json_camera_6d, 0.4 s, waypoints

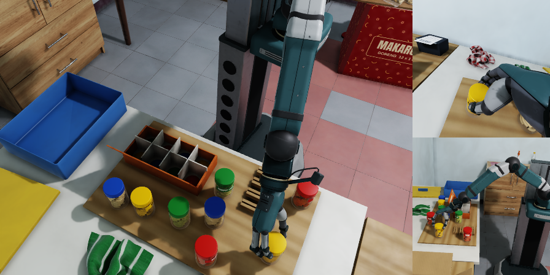R 163 248 773, 31 81 50, -69 55 -47, 47, tips 15 17 124, 21 79 125, 4 80 125. Base. Camera 1632, 0 -61 -79
{"arm": {"position": [0.163, 0.248, 0.773], "rotation": [0.660, 0.198, -0.724, -0.686, 0.552, -0.474], "gripper": 0.047, "thumb": [0.015, 0.017, 0.124], "index": [0.021, 0.079, 0.125], "middle": [0.004, 0.080, 0.125]}, "base": [0.000, 0.000, 0.000]}

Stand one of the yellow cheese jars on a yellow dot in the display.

{"arm": {"position": [0.163, 0.246, 0.769], "rotation": [0.660, 0.197, -0.725, -0.685, 0.553, -0.474], "gripper": 0.032, "thumb": [0.016, 0.036, 0.121], "index": [0.021, 0.065, 0.124], "middle": [0.004, 0.071, 0.124]}, "base": [0.000, 0.000, 0.000]}
